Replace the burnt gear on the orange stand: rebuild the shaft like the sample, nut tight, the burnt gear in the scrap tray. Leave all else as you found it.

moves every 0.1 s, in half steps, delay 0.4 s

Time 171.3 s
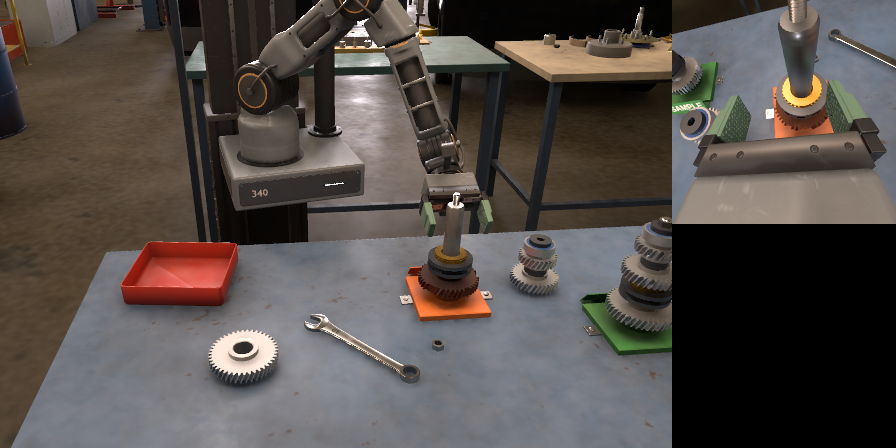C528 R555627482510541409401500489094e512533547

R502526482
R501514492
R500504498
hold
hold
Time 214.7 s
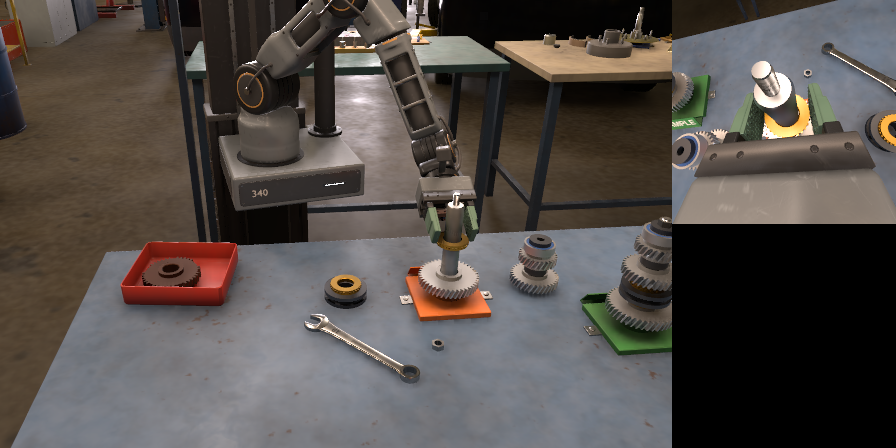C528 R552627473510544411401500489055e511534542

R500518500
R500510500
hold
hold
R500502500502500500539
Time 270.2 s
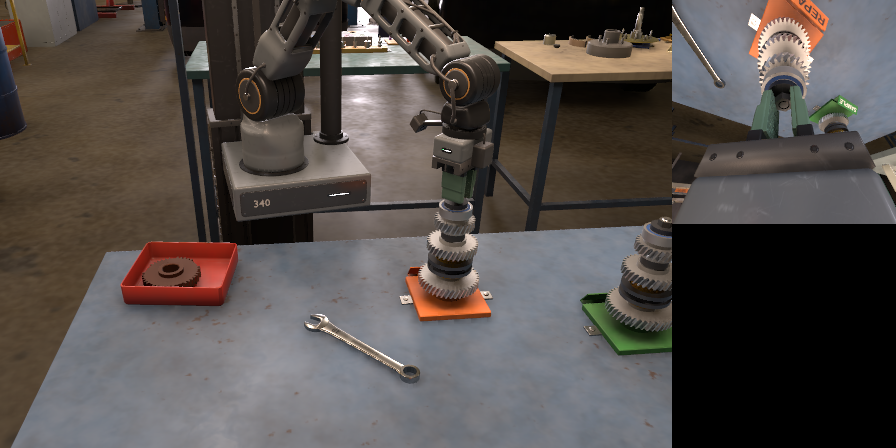C528 R552606476500600500580500560018e497521531

R500500500498608500500
R500500500498608500500
R500500500500610500500
R500500500500608500500
R500500500500606500500
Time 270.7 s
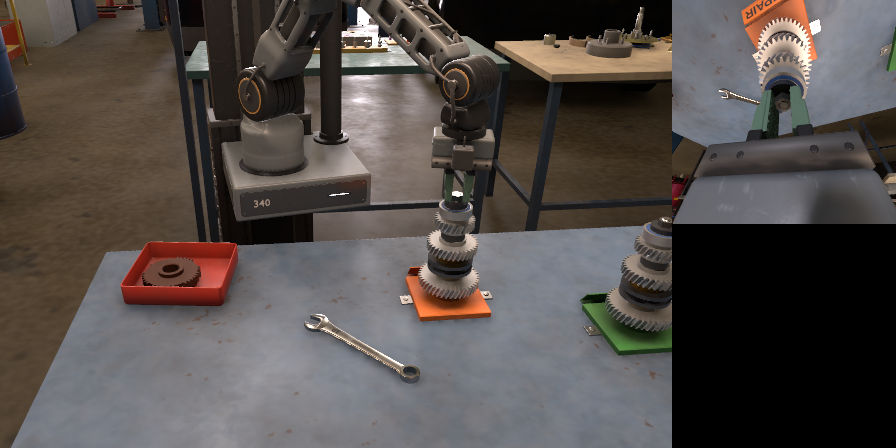C528 R552606476500600500594500466018e497521531

R502500500500606500500
R502500500500608500500
R502500500500606500500
R500500500500590500500
R500500500500570500500
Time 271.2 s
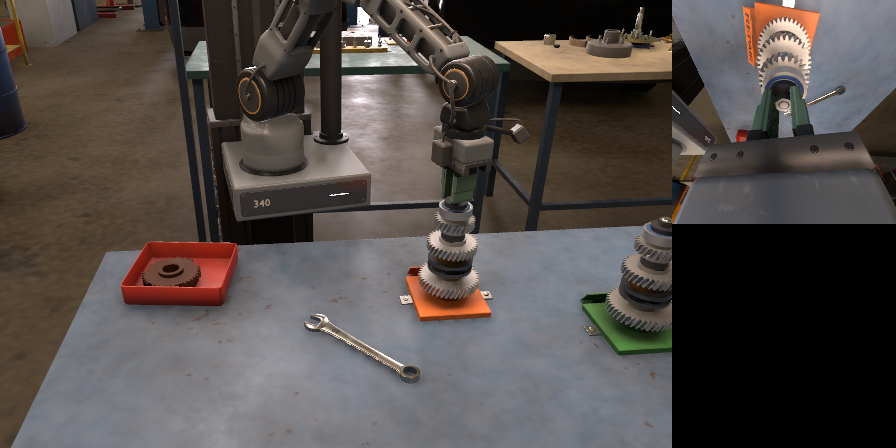C528 R552606476500600500522500402018e497521531

R500500500500540500500
hold
hold
R502500500500500500510
hold
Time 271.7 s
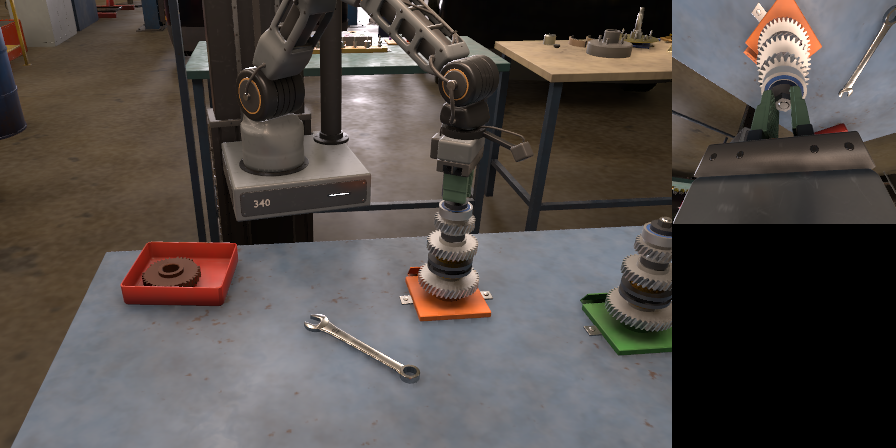C528 R552606476500600500453500412018e497521531

hold
hold
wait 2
R498498500500498500500
R498500500500482500500
R500500500500458500500
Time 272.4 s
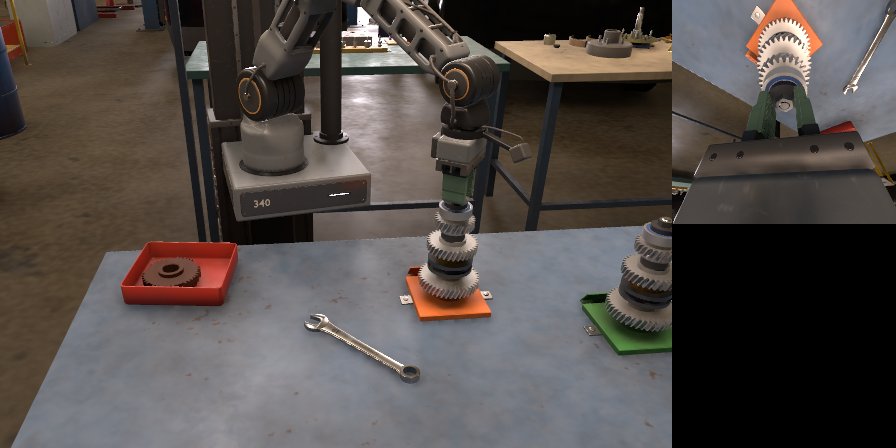C528 R552606476500600500450500413028e497521531

R500500500500430500500
R500500500500406500500
R500500500500396500500
R500500500500392500500
R500500500500390500500
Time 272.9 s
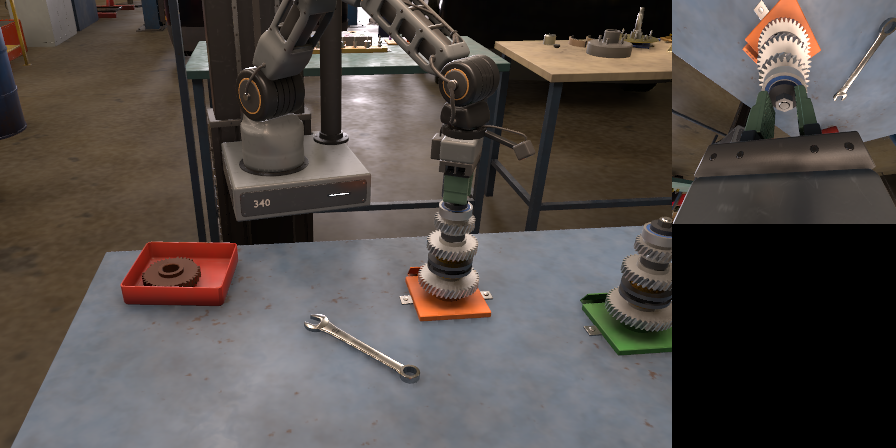C528 R552606476500600500471500404028e497521531

R498500500500392500500
R498500500500392500500
R500500500500392500500
R500500500500394500500
R500500500500392500500
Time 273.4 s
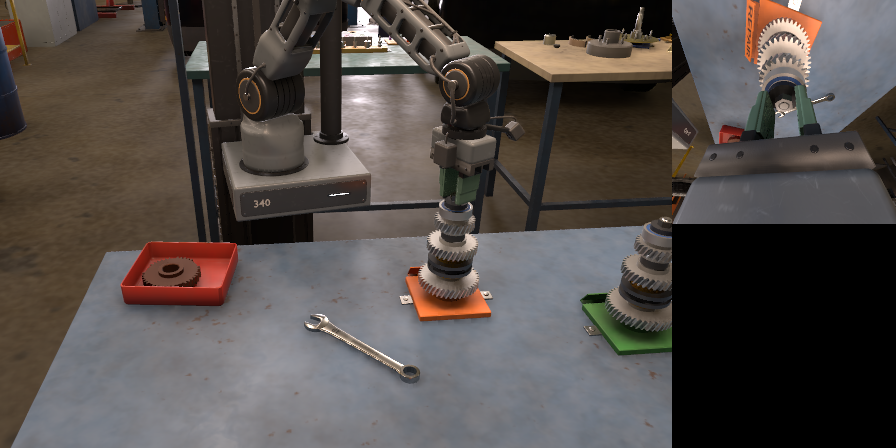C528 R552606476500600500570500428028e497521531

R500498500500392500500
R500498500500392500500
R500500500500390500500
R500500500500392500500
R500500500500394500500
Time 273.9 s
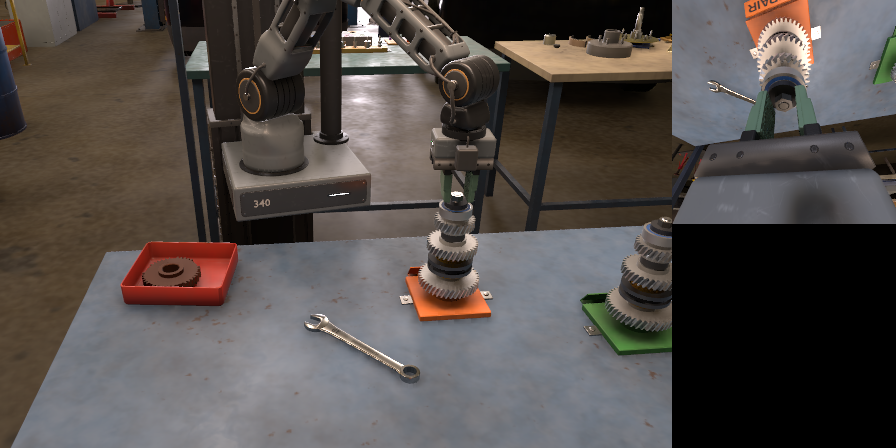C528 R552606476500600500598500520028e497521531

R500500500500392500500
R500500500500392500500
R500500500500392500500
R500500500500392500500
R500500500500394500500
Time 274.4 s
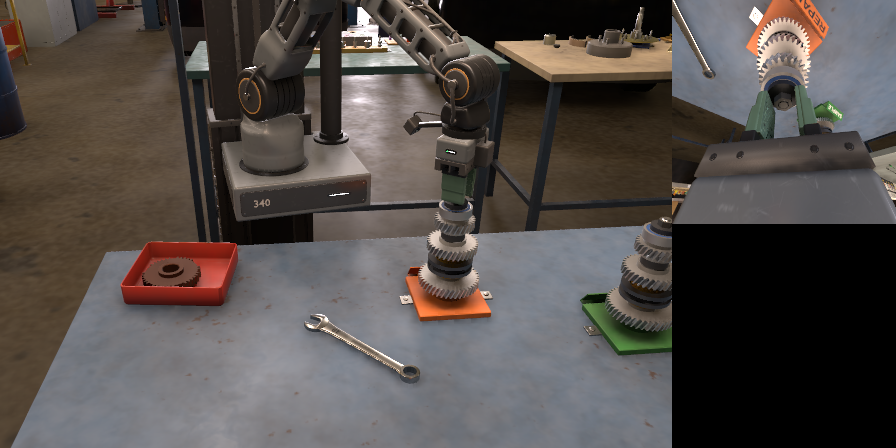C528 R552606476500600500535500594028e497521531

R500500500500392500500
R500500500500392500500
R500500500500392500500
R500500500500394500500
R498500500500410500500
